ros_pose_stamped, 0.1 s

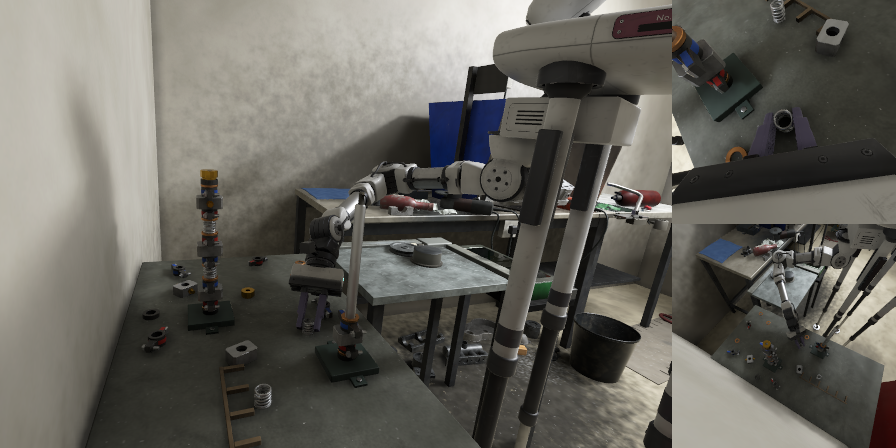R 392 470 779, -45 55 -70, 77 64 0, 24. Base. Camera -127 906 1167, 70 -67 -25, -67 -74 8
pose: {position: {x: 0.3920, y: 0.4695, z: 0.7786}, orientation: {x: -0.394, y: -0.835, z: -0.162, w: 0.348}}
gripper: {position: 0.0245}
base: {forward: 0.0000, left: 0.0000, turn_left: 0.000}

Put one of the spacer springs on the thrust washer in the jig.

pose: {position: {x: 0.3919, y: 0.4695, z: 0.7852}, orientation: {x: -0.395, y: -0.835, z: -0.162, w: 0.348}}
gripper: {position: 0.0000}
base: {forward: 0.0000, left: 0.0001, turn_left: 0.000}
